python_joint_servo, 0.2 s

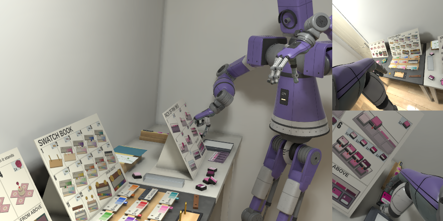R joints 5 67 -43 132 4 -83 105, 280 -310 80, 1 1 -100, 75 -66 0, 27, tips 16 27 124, 24 69 125, 6 69 124, -10 43 55. L joints 3 114 17 110 99 -58 29, 428 363 463, 0 0 -100, -100 0 0, 96, tips 15 12 123, 21 -106 124, 4 -106 125, -13 -107 122. Torso joints 534. Base. Camera 1490 1409 625, -49 -85 -21, -87 49 8
right.servo_j([0.094, 1.168, -0.746, 2.296, 0.066, -1.452, 1.832])
right.gripper.move(0.027)
right.move_thumb(0.016, 0.027, 0.124)
right.move_index(0.024, 0.069, 0.125)
right.move_middle(0.006, 0.069, 0.124)
right.move_ring(-0.010, 0.043, 0.055)
left.servo_j([0.056, 1.990, 0.295, 1.913, 1.724, -1.015, 0.512])
left.gripper.move(0.096)
left.move_thumb(0.015, 0.012, 0.123)
left.move_index(0.021, -0.106, 0.124)
left.move_middle(0.004, -0.106, 0.125)
left.move_ring(-0.013, -0.107, 0.122)
torso.move(0.534)
base.move(0.000, 0.000, 0.000)

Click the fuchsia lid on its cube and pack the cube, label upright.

right.servo_j([0.084, 1.038, -0.849, 2.337, -0.071, -1.587, 1.846])
right.gripper.move(0.012)
right.move_thumb(0.019, 0.059, 0.111)
right.move_index(0.022, 0.053, 0.120)
right.move_middle(0.006, 0.054, 0.119)
left.servo_j([0.050, 1.992, 0.295, 1.912, 1.724, -1.012, 0.512])
